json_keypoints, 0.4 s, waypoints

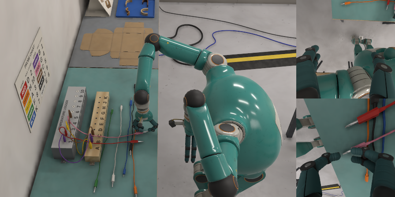R 407 -61 22, -9 1 -100, 98 -15 -9, 22, tips 0 -20 130, 12 19 131, -12 19 131. L 224 291 350, 0 -1 -100, 0 -100 1, 126, tips 0 75 145, 12 -74 147, -12 -74 147. Base. Camera 348 1209 1449, 3 -73 -69, -100 -4 0
{"right": {"points": [417.9, -61.7, 141.6, 386.6, -57.5, 23.9, 428.1, -64.0, 20.2], "thumb": [0.0, -20.0, 129.7], "index": [11.5, 19.1, 130.7], "middle": [-11.5, 19.4, 131.1]}, "left": {"points": [224.3, 291.6, 469.8, 223.9, 217.9, 350.2, 223.8, 364.0, 349.4], "thumb": [0.0, 75.1, 145.5], "index": [11.5, -74.1, 146.5], "middle": [-11.5, -74.1, 146.5]}, "base": [0.0, 0.0, 0.000]}

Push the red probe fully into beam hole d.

{"right": {"points": [420.6, -51.3, 169.9, 394.6, -44.3, 51.1, 435.1, -57.5, 49.0], "thumb": [0.0, -20.0, 129.8], "index": [11.5, 19.3, 130.8], "middle": [-11.5, 19.5, 131.1]}, "left": {"points": [224.3, 291.4, 469.6, 223.9, 217.7, 350.0, 223.9, 363.8, 349.2]}, "base": [0.0, 0.1, 0.000]}
